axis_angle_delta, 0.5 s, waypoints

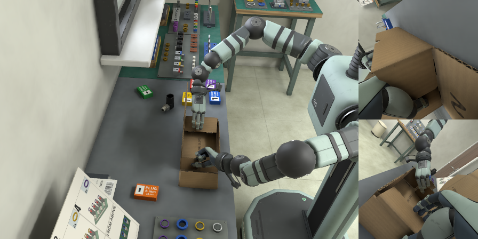R 530 -75 64, -1 23 -97, 3 97 23, 51, tips 13 2 105, 17 64 105, 3 68 105, -11 63 102. L 550 113 38, 86 5 -51, -5 100 1, 0, tips 13 -37 103, 14 -46 104, 6 -38 53, -8 -36 47. Base. Camera 585 909 936, 2 -76 -66, -100 -6 3

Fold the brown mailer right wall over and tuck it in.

right position: 0.0 0.4 -1.0; rotation: -1.00 0.02 0.01 11.9; gripper: 3.1; thumb: 0.1 0.9 0.0; index: 0.0 -0.5 -0.1; middle: 0.0 -0.5 0.0; ring: 0.0 -0.4 0.0
left position: -0.2 0.2 -0.8; rotation: 0.27 -0.28 -0.92 0.8; thumb: 0.5 -3.0 -1.9; index: 0.8 3.3 -2.5; middle: 0.0 0.0 0.0; ring: 0.0 0.0 0.0
base: 0.0 0.0 0.0
